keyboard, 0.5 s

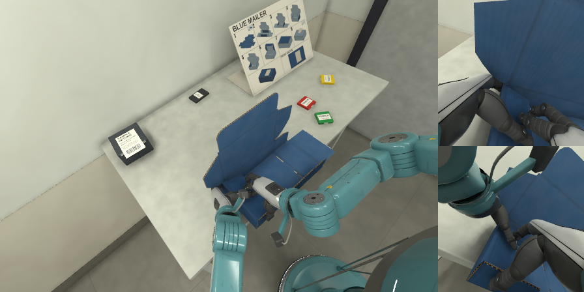R 53 610 222, -19 98 6, -49 -15 86, 96, tips 16 -9 123, 21 98 126, 4 107 125. L -3 622 271, 55 59 59, 83 -30 -47, 96, tips 15 12 123, 21 -94 126, 4 -106 125. Base. Camera 675, -8 82 57, 100 10 0

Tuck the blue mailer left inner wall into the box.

R> index 0 6 -1 L> x1 index -1 0 0
